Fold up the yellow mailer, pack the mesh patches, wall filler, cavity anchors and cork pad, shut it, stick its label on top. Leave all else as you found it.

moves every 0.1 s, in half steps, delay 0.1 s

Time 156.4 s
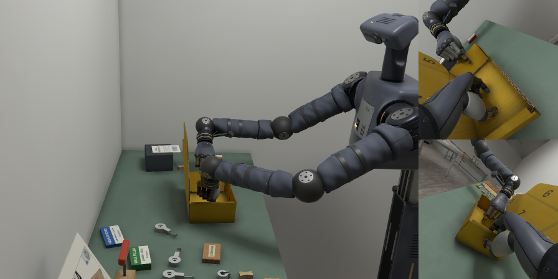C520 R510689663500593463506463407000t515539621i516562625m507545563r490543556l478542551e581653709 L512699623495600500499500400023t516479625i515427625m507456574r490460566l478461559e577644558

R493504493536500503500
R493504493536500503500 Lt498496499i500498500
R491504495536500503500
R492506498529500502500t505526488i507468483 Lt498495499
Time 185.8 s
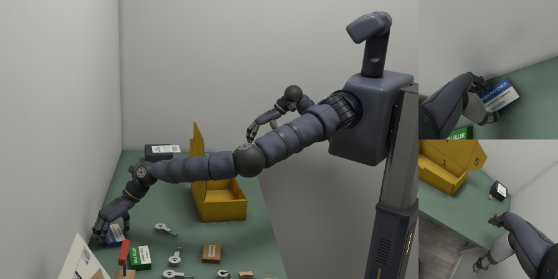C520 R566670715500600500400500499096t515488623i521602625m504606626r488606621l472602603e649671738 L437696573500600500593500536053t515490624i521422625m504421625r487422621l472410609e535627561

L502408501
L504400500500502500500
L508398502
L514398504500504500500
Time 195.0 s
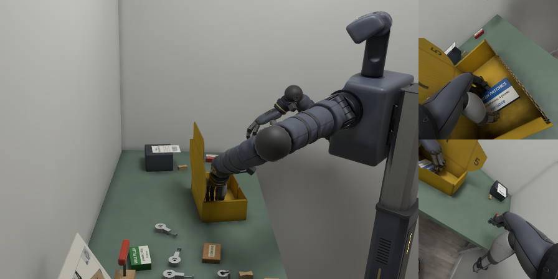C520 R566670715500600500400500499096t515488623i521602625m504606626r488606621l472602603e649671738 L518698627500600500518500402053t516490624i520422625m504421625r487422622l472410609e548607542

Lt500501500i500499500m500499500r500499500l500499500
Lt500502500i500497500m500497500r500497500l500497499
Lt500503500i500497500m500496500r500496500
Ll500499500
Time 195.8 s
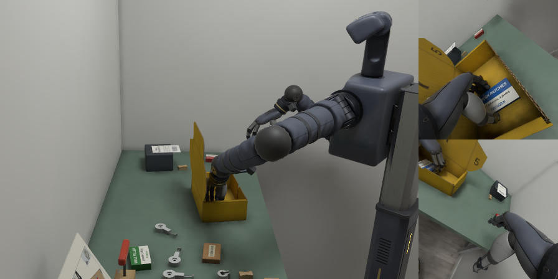C520 R566670715500600500400500499096t515488623i521602625m504606626r488606621l472602603e649671738 L518698627500600500518500402062t516493624i520416626m504416625r487415622l473412609e548607542

Lt499499500l499499499
Ll499499499
hold
Lt500502500i500497500m500497500r500498500l500496499
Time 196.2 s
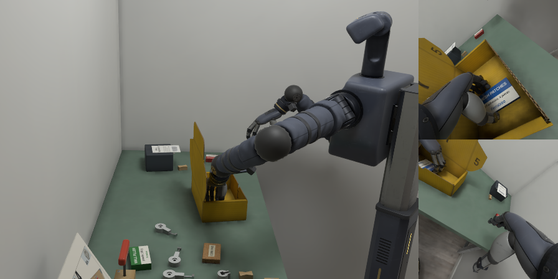C520 R566670715500600500400500499096t515488623i521602625m504606626r488606621l472602603e649671738 L518698627500600500518500402061t515491624i521416626m504416625r487414622l473414610e548607542

L500480500t500503500r500497500
L500454500m500497500
L502430501
L502418501
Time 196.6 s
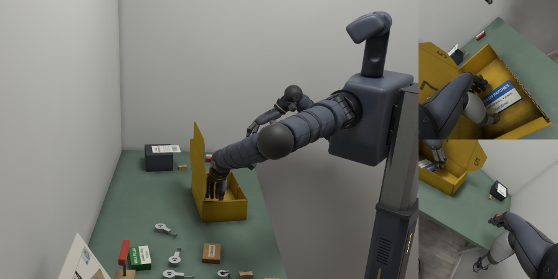C520 R566670715500600500400500499096t515488623i521602625m504606626r488606621l472602603e649671738 L518692627500600500518500402066t515494624i521413626m504413625r487412622l472410609e549605541

L501410498e531478477
L502408497e532482478
L510404492501494498500e542478474
L517402484501490498500e546474474
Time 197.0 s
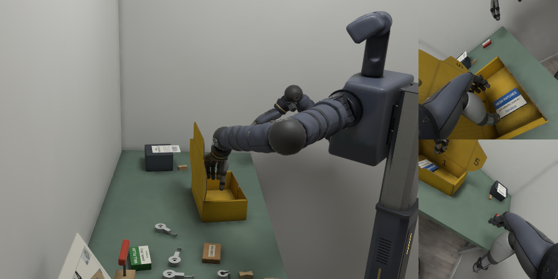C520 R566669715500600500400500499096t515488623i521602625m504606626r488606621l472602603e649670737 L519672627500600500518500402067t515494624i521413626m504412625r487412622l472410609e555600537

L521400478500488500500
L521396478500486500500
L524400477498484499500
L522398476501486498500
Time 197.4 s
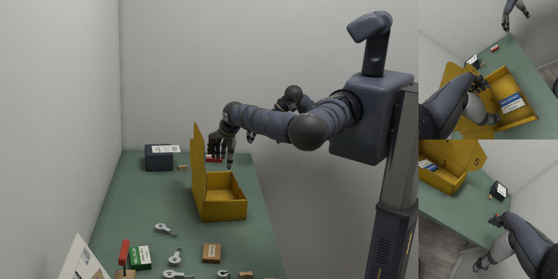C520 R566670715500600500400500499096t515488623i521602625m504606626r488606621l472602603e649670737 L523651622500600500528500404067t515494624i521413626m504412625r487412622l472410609e566594531

L522398476501486498500
L522398476500484500500
L518402471500482500500e531500491
L509406463499478497500e524504491
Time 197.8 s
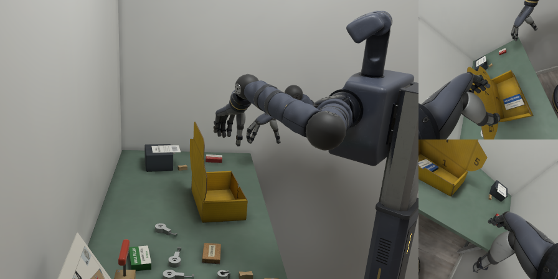C520 R566670715500600500400500499096t515488623i521602625m504606626r488606621l472602603e649670737 L528629616499600500539500408067t515494624i521413626m504412625r487412622l472410609e576592527

L490434452499472497500e530494493
L469470443500466500500e537490492
L449508438500464500500e536488494
L438534436500464500500
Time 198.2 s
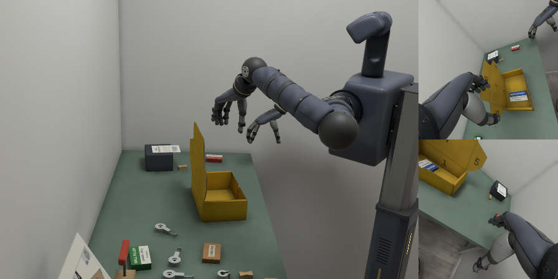C520 R566670715500600500400500499096t515488623i521602625m504606626r488606621l472602603e649671738 L524618606500600500559500419067t515494624i521413626m504412625r487412622l472410609e584591526

L433552438498464499500
L432558439500464500500
L433558440499466502500
L433558440499466502500
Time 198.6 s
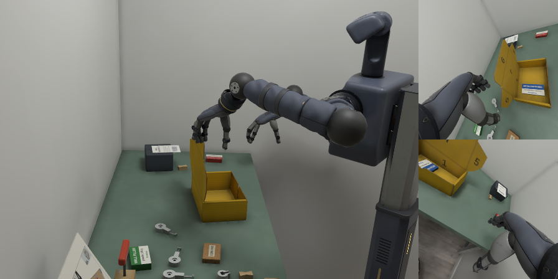C520 R566670715500600500400500499096t515488623i521602625m504606626r488606621l472602603e649671738 L510628592501600501578500437067t515494624i521413626m504412625r487412622l472410609e588588525

L432558439499464502500
L432560439499464502500
L433560440499466502500
L433560440499466502500
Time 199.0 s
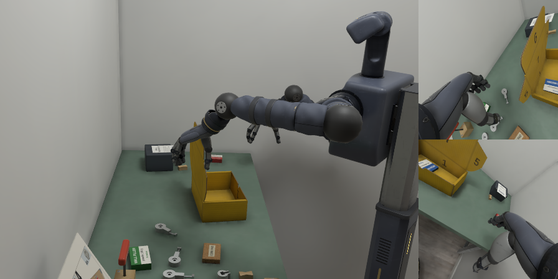C520 R566670715500600500400500499096t515488623i521602625m504606626r488606621l472602603e649671738 L495641579500600501591500459067t515494624i521413626m504412625r487412622l472410609e585587526

L431560441499466502500e461512507
L431558441499464502500
L431558441500464500500
L433560440498466499500
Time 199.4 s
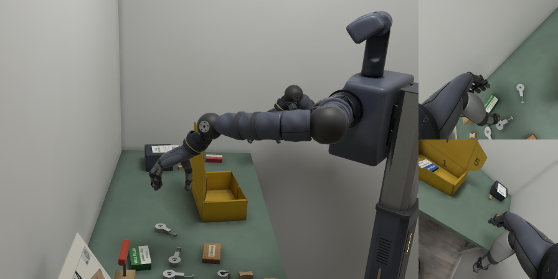C520 R566670715500600500400500499096t515488623i521602625m504606626r488606621l472602603e649670738 L481653566500600501599500485067t515494624i521413626m504412625r487412622l472410609e577588528

L432560442497466501500
L432560442499466502500
L440568449499468502500
L449576457499474502500
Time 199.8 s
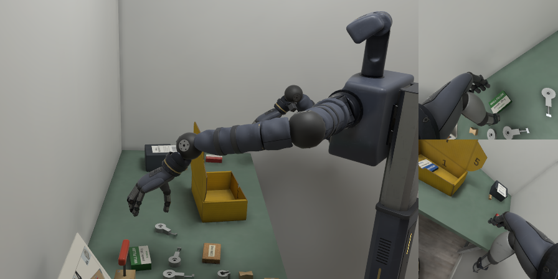C520 R566670715500600500400500499096t515488623i521602625m504606626r488606621l472602603e649671737 L466666554501600501600499510067t515494624i521413626m504412625r487412622l472410609e565593532

L469572474499484502500
L487558490
L499534502
L501512503
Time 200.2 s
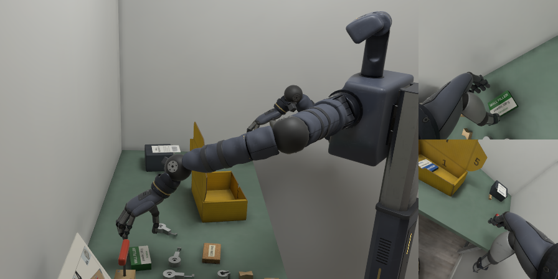C520 R566670715500600500400500499096t515488623i521602625m504606626r488606621l472602603e649671737 L461679549500600500598500520067t515494624i521413626m504412625r487412622l472410609e557598536

hold
hold
hold
hold
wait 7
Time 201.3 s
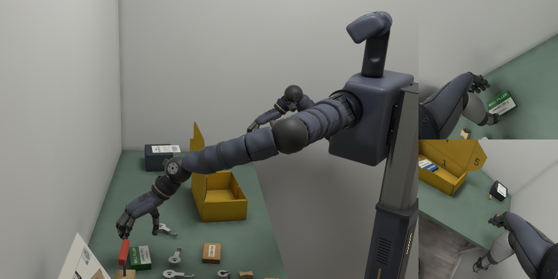C520 R566670715500600500400500499096t515488623i521602625m504606626r488606621l472602603e649670738 L461680549500600500598500519067t515494624i521413626m504412625r487412622l472410609e556599536

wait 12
L500520500
L500542500500498500500
L498556499
L498556499500498500500
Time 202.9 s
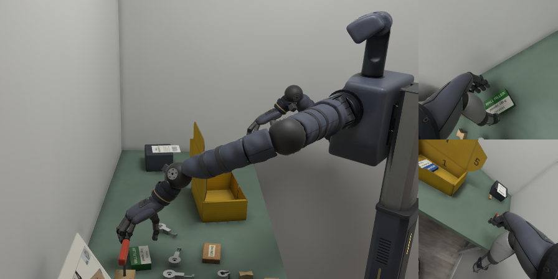C520 R566670715500600500400500499096t515488623i521602625m504606626r488606621l472602603e649671738 L461686549500600500598500520067t515494624i521413626m504412625r487412622l472410609e555600537

L500548500
L500540500
L500532500
L500528500
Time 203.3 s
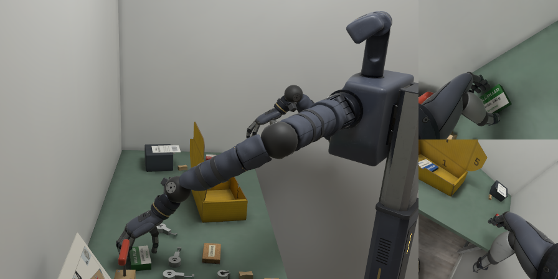C520 R566670715500600500400500499096t515488623i521602625m504606626r488606621l472602603e649670738 L460696549500600500598500521067t515494624i521413626m504412625r487412622l472410609e551604540

L500516500
hold
hold
hold
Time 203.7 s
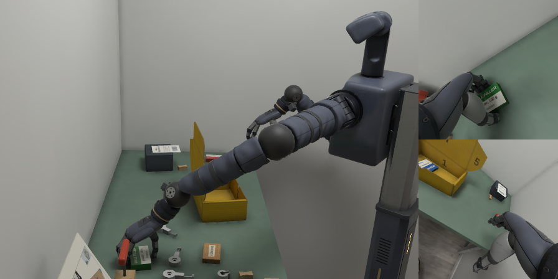C520 R566670715500600500400500499096t515488623i521602625m504606626r488606621l472602603e649670738 L460699549500600500598500521067t515494624i521413626m504412625r487412622l472410609e550605541

Lt500495500i500504500m500505500r500505500l500504500
L500500500
Lt500495500i500504500m500505500r500505500l500504500
Lt500496500i500504500m500505500r500505500l500505500
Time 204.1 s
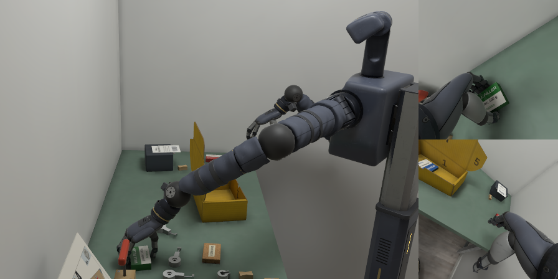C520 R566670715500600500400500499096t515488623i521602625m504606626r488606621l472602603e649670738 L460699549500600500598500521059t515490624i521416626m504416625r487416622l473414609e550605541

Lt500496500i500505500m500505500r500505500l500505500
Lt500496500m500505500r500505500l500505500
Lt500501500i500505500m500499500r500505500l500505500
Lt500496500i500501500m500501500
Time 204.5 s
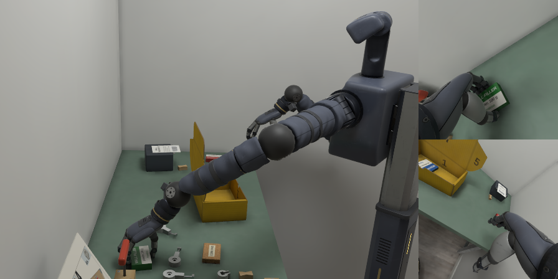C520 R566670715500600500400500499096t515488623i521602625m504606626r488606621l472602603e649670738 L460699549500600500598500521054t515489625i521420626m504420626r487421622l473420609e549605541

Lt500491499i500502499r500501500
Lt500486498i500504499m500503499r501501500
hold
Lt500488499i500507500m500505499l500502500
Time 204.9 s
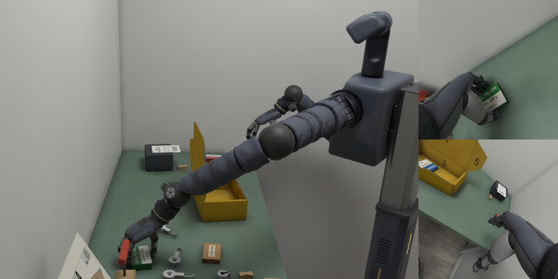C520 R566670715500600500400500499096t515488623i521602625m504606626r488606621l472602603e649671738 L461699549500600500598500521052t516487624i521420625m504420625r487421622l473423609e549605541

Lr500502499
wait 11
Lt499487498r500501500
hold
hold
hold
hold
hold
hold
hold
hold
hold
hold
L500478500
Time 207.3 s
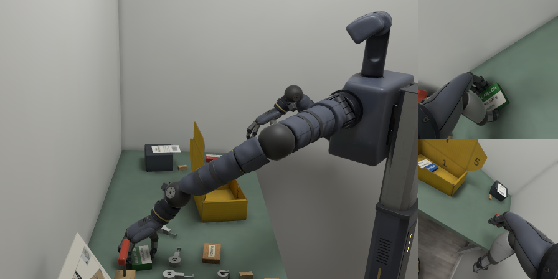C520 R566670715500600500400500499096t515488623i521602625m504606626r488606621l472602603e649670738 L461699549500600500598500521051t515487624i521421626m504421625r487421622l472424609e549605541

L500454500
L500430500
L503414502
L506404501e535476477
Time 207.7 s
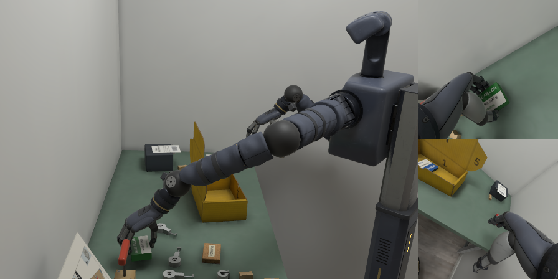C520 R566670715500600500400500499096t515488623i521602625m504606626r488606621l472602603e649670738 L460688549500600500598500521051t515487624i521421626m504421625r487421622l472424609e552602539

L509400505500502500500
L520400513500506500500
L534402521500510500500
L546404528500514500500
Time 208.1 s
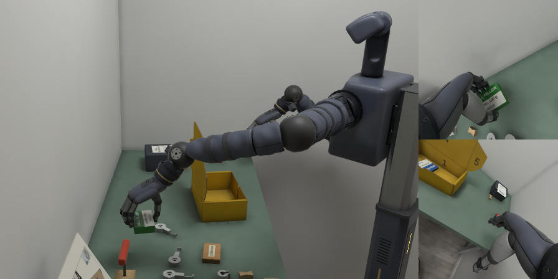C520 R566670715500600500400500499096t515488623i521602625m504606626r488606621l472602603e649671738 L463667551500600500598500518051t515487624i521421626m504421625r487421622l472424609e561596534

L554408535501516498500
L557410537501516498500
L557412537501516498500e553484483
L557410537500516500500
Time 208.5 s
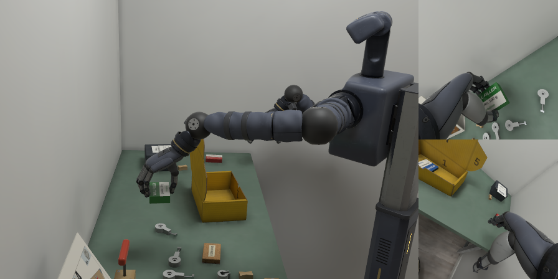C520 R566670715500600500400500499096t515488623i521602625m504606626r488606621l472602603e649671738 L475648558500600500600500507051t515487624i521421626m504421625r487421622l472424609e572590529

L557410537500516500500
L557410537501518498500
L556412539501518498500
L557414542501518498500
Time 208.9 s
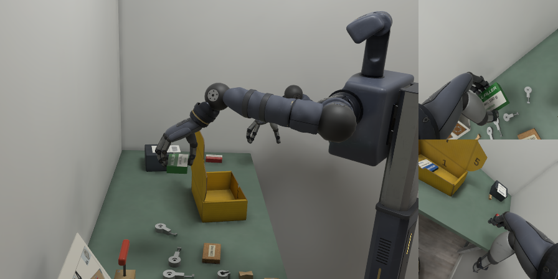C520 R566670715500600500400500499096t515488623i521602625m504606626r488606621l472602603e649670737 L487628565500600499600500494051t515487624i521421626m504421625r487421622l472424609e582587527

L559418545501520498500
L562428556503526499500
L562440568503530499500
L561456577501534498500
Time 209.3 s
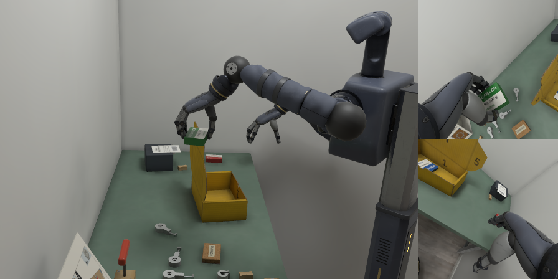C520 R566670715500600500400500499096t515488623i521602625m504606626r488606621l472602603e649670737 L500612576500600500598500478051t515487624i521421626m504421625r487421622l472424609e587585526

L558472582501538498500
L552486583501540498500
L549494584501538498500
L549500584501538498500
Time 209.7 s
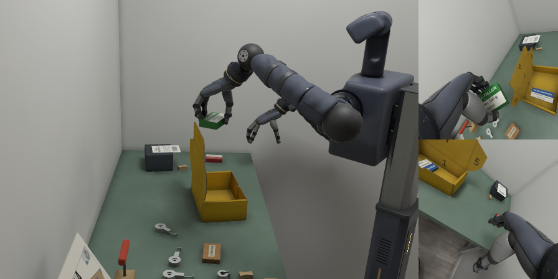C520 R566670715500600500400500499096t515488623i521602625m504606626r488606621l472602603e649670737 L512607593500600499588500452051t515487624i521421626m504421625r487421622l472424609e585586526

L548502583502538501500e455520508
L543510583502538501500
L537524581501538498500
L528544581501538498500
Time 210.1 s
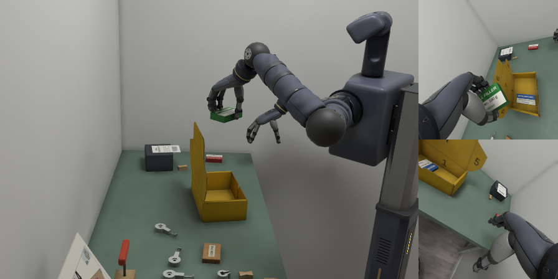C520 R566670715500600500400500499096t515488623i521602625m504606626r488606621l472602603e649671738 L522609611499600500571500430051t515487624i521421626m504421625r487421622l472424609e576590528

L520562578501536498500
L510580567500532500500
L500590558500528500500
L493596550502524501500
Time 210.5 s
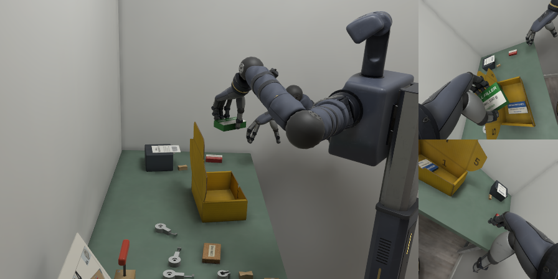C520 R566670715500600500400500499096t515488623i521602625m504606626r488606621l472602603e649670738 L526623626500600499551499414051t515487624i521421626m504421625r487421622l472424609e565593532

L490600548502522501500
L488600547500522500500
L488600547500522500500
L488600547502520501500
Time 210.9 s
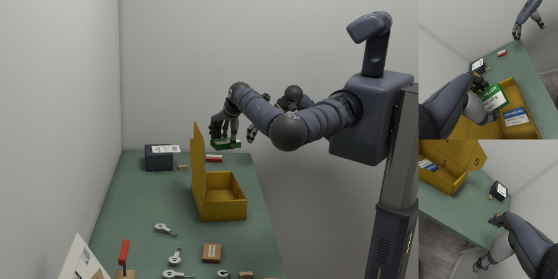C520 R566670715500600500400500499096t515488623i521602625m504606626r488606621l472602603e649670738 L524645637500600499535499406051t515487624i521421626m504421625r487421622l472424609e556597537

L487598544502520501500
L489598540500520500500
L493596535499518502500
L496578521
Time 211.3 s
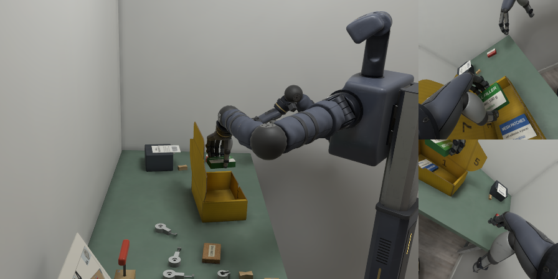C520 R566670715500600500400500499096t515488623i521602625m504606626r488606621l472602603e649671738 L522666646501600500520499402051t515487624i521421626m504421625r487421622l472424609e545607545

L498554508502504501500
L500528500
hold
hold
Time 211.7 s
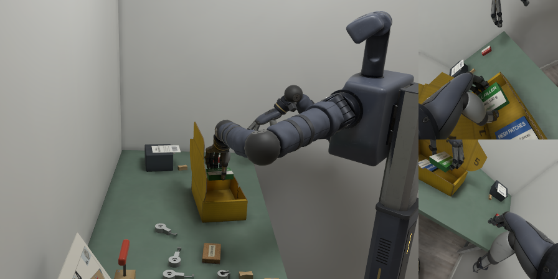C520 R566670715500600500400500499096t515488623i521602625m504606626r488606621l472602603e649671738 L521676648500600500517500401051t515487624i521421626m504421625r487421622l472424609e542612548

Lt499488499m501504499
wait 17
Lt501487499l501500500
hold
hold
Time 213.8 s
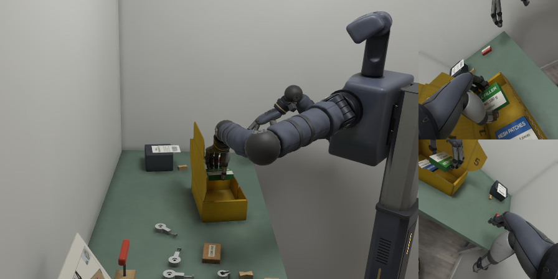C520 R566670715500600500400500499096t515488623i521602625m504606626r488606621l472602603e649671738 L521676648500600500517500401051t515487624i521421626m505421625r487421622l473424609e542612548

hold
hold
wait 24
L502520501
L501544503
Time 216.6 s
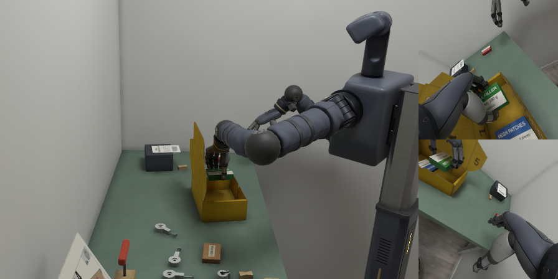C520 R566670715500600500400500499096t515488623i521602625m504606626r488606621l472602603e649671738 L521677648500600500517500401051t515487624i521421626m505421625r487421622l473424609e542612548

L501560503
L500562500
L500560500
L500554500
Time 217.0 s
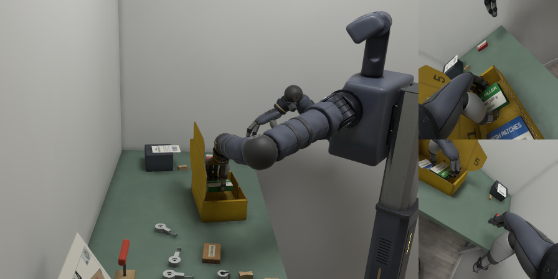C520 R566670715500600500400500499096t515488623i521602625m504606626r488606621l472602603e649671738 L521690648500600500517500401051t515487624i521421626m505421625r487421622l473424609e541616550

L500542500
L501530498
L502514501
hold
